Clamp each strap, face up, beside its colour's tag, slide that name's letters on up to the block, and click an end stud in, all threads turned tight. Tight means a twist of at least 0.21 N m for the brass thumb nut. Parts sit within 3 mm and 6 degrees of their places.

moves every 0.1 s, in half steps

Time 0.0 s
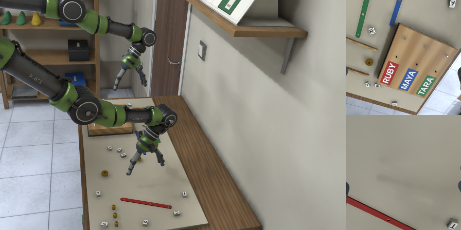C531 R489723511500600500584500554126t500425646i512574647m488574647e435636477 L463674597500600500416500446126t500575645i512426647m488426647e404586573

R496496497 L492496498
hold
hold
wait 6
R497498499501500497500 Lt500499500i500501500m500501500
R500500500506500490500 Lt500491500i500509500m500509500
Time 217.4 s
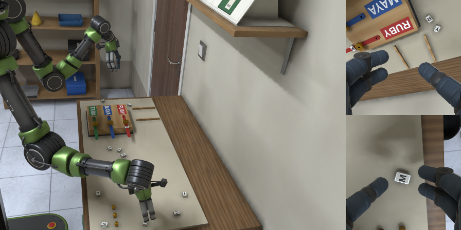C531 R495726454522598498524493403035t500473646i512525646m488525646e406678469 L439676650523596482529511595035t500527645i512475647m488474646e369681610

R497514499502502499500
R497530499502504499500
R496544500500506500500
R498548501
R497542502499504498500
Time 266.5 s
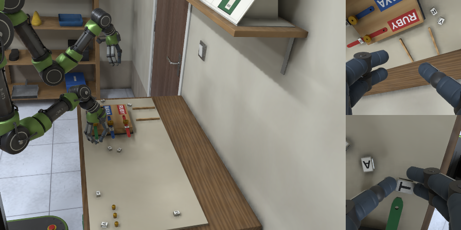C531 R432726556506597478417493444015t500483645i512512646m488518647e371677484 L441667646523596482529511595035t500527645i512475647m488474646e370671605

hold
Rt500504499
R502498499m500495499
hold
hold
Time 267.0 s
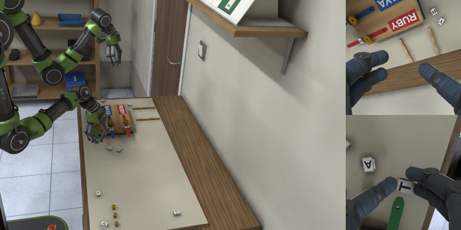C531 R433726557506597478417493444014t500484645i512511646m488518647e372677484 L441667646523596482529511595035t500527645i512475647m488474646e370671605

Rt500502499m500495499
Rm500496499
hold
Rm500495498
R497500504
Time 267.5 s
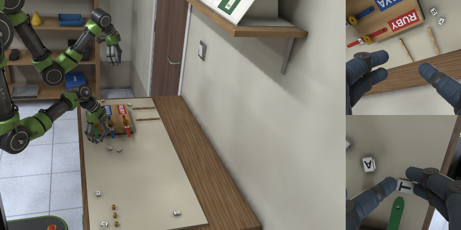C531 R433726557506597478417493444014t500484645i512511646m488518647e372677484 L441666646523596482529511595035t500527645i512475647m488474646e370671605

R497500511500498500500
R495502519500496500500
R494504522
R490504524t500503499
R490502526
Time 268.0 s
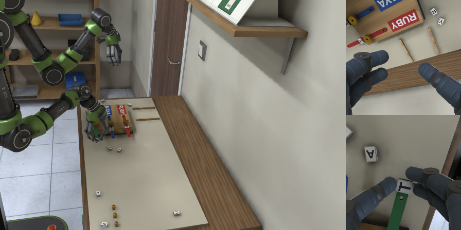C531 R432727561506597478418493443014t500484645i512511646m488518646e373677486 L441666646523596482529511595035t500527645i512475647m488474646e370671605

R489500534
R488500544
R484500553
R482498558
R481500561t500504499i500493498m500495499
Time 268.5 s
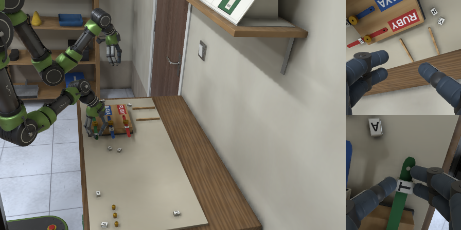C531 R429727570506597478418492443017t500484645i512517647m488518646e375676493 L441666646523596482529511595035t500527645i512475647m488474646e370671605

R482500563t500505499i500489497
R484500554i500488496m500494499
R489500538t500506498i500487495m500494498
R494500522t500507498i500490496m500493498
Rt500506498m500494498
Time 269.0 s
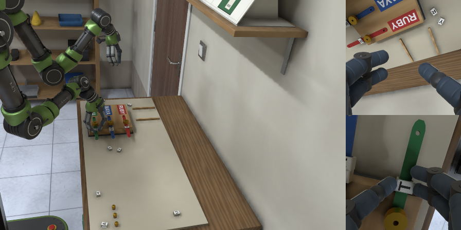C531 R426727580506597478418492443016t500484646i512517648m488517647e377675501 L441666646523596482529511595035t500527645i512475647m488474646e370671605

Rt500505498m500495498
Ri500491497
hold
Rt500506498i500486495m500493498
Rt500505498i500489496m500495498
Rt500502500i500496499m500498500
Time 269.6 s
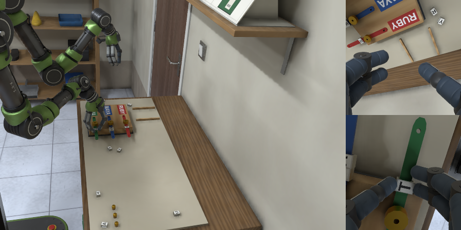C531 R426727580506597478418492443017t500484645i512517647m488518646e377675502 L441666646523596482529511595035t500527645i512475647m488474646e370671605

Rt500499500i500501500m500501500
Rt500498500i500502500m500502500
Rt500496500i500504500m500503500
Rt500495500i500505500m500504500
Rt500490500i500509499m500508500
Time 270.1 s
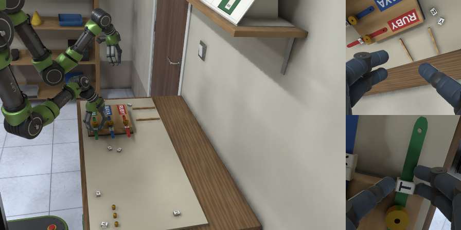C531 R426727580506597478418493443024t500481645i512522648m488522647e377675502 L441666646523596482529511595035t500527645i512475647m488474646e370671605

Rt500489500i500506499m500504500
Rt500489500i500503499
Rt500491501
Rt500492501
hold
R498496501
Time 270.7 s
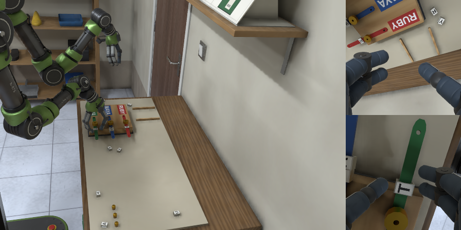C531 R426727580507597478418493443035t500473644i512526646m488525647e377675501 L441666646523596482529511595035t500527645i512475647m488474646e370671605

R501484493503502501500t500493502
R504472479503504501500t500494502
R514470442504514503500t500498501
R524480404506524503500t500504500
R532492368509534504500t500506499
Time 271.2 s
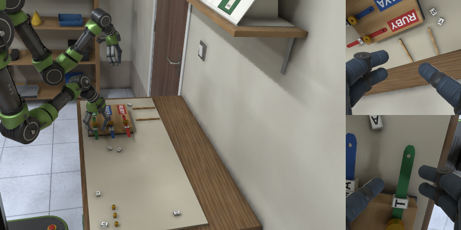C531 R429722570503598481413493451039t500470646i512526646m488525647e376676496 L441667646523596482529511595035t500527645i512475647m488474646e370671605

R535498350509538504500
R538502342511540503500
R539504343511540503500
R539504343510540501500
R537504344510540501500
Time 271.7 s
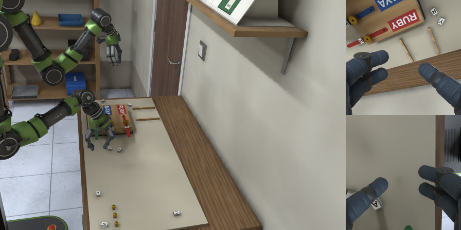C531 R437723537496599490403494477036t500473645i512526646m488525647e367678477 L441666646523596482529511595035t500527645i512475647m488474646e370671605

R536504343509540500500
R536504343509538500500
R537504344511538499500
R537504349511538499500
R536504352510538497500
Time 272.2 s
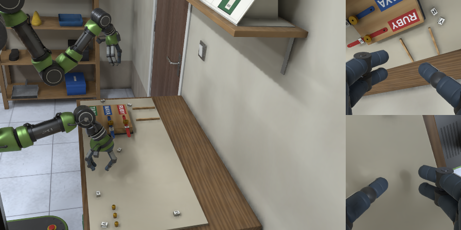C531 R445724505494600500400494505036t500473645i512526646m488525647e353676472 L441666646523596482529511595035t500527645i512475647m488474646e370671605

R536502354508538498500
R536502354507538496500
R535504353509538495500
R537506349509538495500
R536504347509538495500
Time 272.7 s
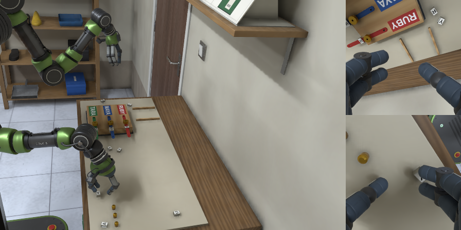C531 R453725474497600509405494532036t500473645i512526646m488525647e351676480 L441666646523596482529511595035t500527645i512475647m488474646e370671605

R536504354506536494500
R531504366506534494500
R524502395504526495500
R518500426503518496500
R509500458
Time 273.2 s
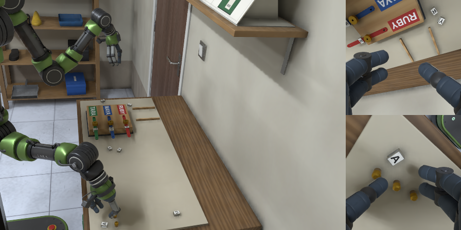C531 R459725451503599514414495550036t500473645i512526646m488525647e361677483 L441666645523596482529511595035t500527645i512475647m488474646e370671605

hold
R500500496500502500500
hold
hold
hold
R499514498500502500500
